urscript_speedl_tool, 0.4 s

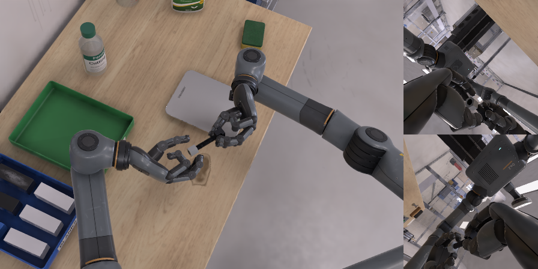R 111 972 479, -78 -11 -62, 62 -6 -78, 7, tips 18 37 123, 25 61 124, 6 61 124, -14 43 57. L 49 970 439, 83 -1 56, -54 -23 81, 36, tips 17 -21 124, 26 -73 125, 6 -73 125, -13 -40 66. Camera 1223, 7 89 44, 100 -8 0

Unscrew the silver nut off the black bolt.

speedl(in_tool([0.000, 0.009, 0.002, 0.22, -0.19, 2.02]), a=5) # right
rq_move(254) # right
set_thumb([-0.002, 0.000, 0.000]) # right
set_index([0.000, 0.000, 0.000]) # right
set_middle([0.000, 0.000, 0.000]) # right
set_ring([0.000, 0.000, 0.000]) # right
speedl(in_tool([-0.002, 0.000, 0.000, -0.01, 0.01, 1.96]), a=5) # left
rq_move(160) # left
set_thumb([0.000, 0.000, 0.000]) # left
set_index([0.000, 0.000, 0.000]) # left
set_middle([0.000, 0.000, 0.000]) # left
set_ring([0.000, 0.000, 0.000]) # left
